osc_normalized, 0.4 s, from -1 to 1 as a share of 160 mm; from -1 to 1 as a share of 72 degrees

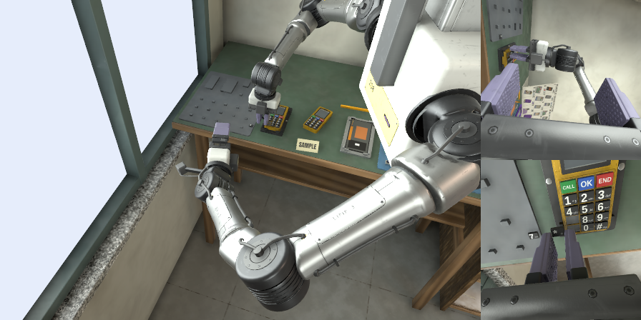R 308 -322 910, 0 0 -100, -94 35 0, 14. L 445 -81 1045, -12 -99 0, 0 0 100, 94. Base. Camera 433 661 1787, -3 -67 -74, -100 4 1

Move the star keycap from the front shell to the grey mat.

[0.154, -0.187, -0.093, 0.002, -0.005, -0.007, 0.79, 0.000, 0.000, 0.000, 0.000, 0.000, 0.000, -1.00, 0.000, 0.000, 0.000]
